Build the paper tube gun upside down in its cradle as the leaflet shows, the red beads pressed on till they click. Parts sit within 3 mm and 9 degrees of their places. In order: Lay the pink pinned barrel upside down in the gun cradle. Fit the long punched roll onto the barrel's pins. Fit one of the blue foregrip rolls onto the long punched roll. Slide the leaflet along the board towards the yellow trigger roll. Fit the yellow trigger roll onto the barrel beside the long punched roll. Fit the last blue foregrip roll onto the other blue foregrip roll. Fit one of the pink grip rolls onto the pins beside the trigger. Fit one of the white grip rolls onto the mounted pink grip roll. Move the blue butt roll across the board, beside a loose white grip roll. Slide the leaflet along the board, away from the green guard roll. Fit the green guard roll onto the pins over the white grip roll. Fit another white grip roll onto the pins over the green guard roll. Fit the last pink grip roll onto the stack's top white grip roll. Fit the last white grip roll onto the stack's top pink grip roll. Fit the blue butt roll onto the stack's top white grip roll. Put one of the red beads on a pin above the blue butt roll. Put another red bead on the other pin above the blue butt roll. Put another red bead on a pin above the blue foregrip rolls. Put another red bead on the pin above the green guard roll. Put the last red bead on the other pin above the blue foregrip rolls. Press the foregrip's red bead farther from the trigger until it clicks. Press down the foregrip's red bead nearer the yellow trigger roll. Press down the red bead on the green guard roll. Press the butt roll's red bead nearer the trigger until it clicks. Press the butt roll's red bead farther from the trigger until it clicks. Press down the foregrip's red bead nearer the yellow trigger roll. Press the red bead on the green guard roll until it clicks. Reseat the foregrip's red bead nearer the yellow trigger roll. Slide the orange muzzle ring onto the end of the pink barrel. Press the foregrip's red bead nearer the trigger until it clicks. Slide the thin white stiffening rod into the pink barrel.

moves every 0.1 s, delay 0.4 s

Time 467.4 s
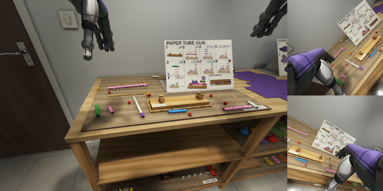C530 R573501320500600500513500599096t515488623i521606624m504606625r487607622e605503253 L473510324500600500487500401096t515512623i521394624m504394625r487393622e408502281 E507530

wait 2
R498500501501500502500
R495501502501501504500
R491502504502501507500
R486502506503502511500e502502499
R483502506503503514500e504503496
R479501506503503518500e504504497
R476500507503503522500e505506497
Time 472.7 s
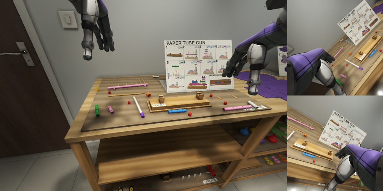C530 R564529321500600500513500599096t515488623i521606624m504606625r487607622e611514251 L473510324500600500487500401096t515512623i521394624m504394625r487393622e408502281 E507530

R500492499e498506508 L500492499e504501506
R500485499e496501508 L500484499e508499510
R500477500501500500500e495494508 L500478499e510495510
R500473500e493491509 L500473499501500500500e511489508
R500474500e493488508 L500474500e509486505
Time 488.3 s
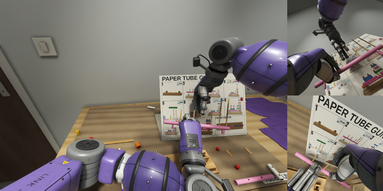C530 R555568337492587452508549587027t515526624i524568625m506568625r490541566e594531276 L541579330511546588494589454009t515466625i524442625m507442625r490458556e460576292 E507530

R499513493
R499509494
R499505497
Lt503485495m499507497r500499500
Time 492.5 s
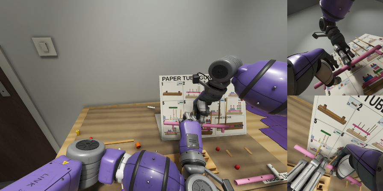C530 R554579332492587452507549587009t515534624i524558626m507559625r490543556e599538272 L541579330511546588494589454027t515475624i524433626m506433625r490459562e460576292 E507530

L477480475490500501500e488499502
L464482484482500502500e477496504
L455486497476499503500e467495505
L450489508473499504500e462493504
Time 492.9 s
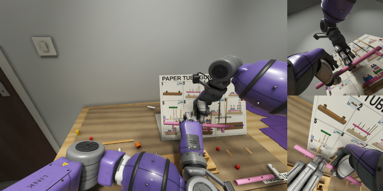C530 R554579332492587452507549587009t515534624i524558626m507559625r490543556e599537272 L540578327511546588493589454027t515474624i523432626m506432625r490460566e460577291 E507530

L449492512473500504500e460493502
R495501494503498500500 L448492514473500504500e461492500
R486501484508496499500 L449493514472500504500e464490499
R477502474513494498500t502513496m499494498r500501500 L452494513473500504500e468488498
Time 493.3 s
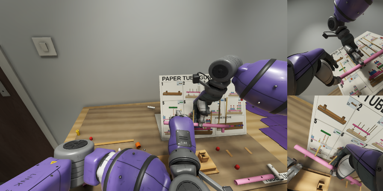C530 R554579332492587452507548587009t515534624i524558626m507559625r490543556e599537272 L527571320510565575492576435027t515474624i523432626m506432625r490460566e451576293 E507530

R471503468517493498500 L455494513475500503500e467481500
R468505464518492499500 L459495511478500503500e465473501
R467505462519491500500 L464495510480500503500e466469501
R469507465518492500500 L471496508484500502500e472471499
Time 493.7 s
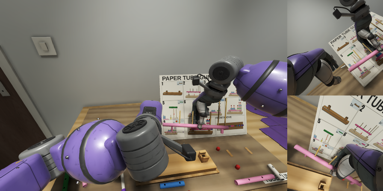C530 R552579329494590456505544590009t515534624i524558626m507559625r490543556e601537270 L506569324505589544488545411027t515474624i523432626m506432625r490460566e435573293 E507530

R473513469516492500500 L477497507487500501500e477474498
R480517478512494501500 L485499504491500501500e485483498
R489520487507496501500
R497516495503498501500
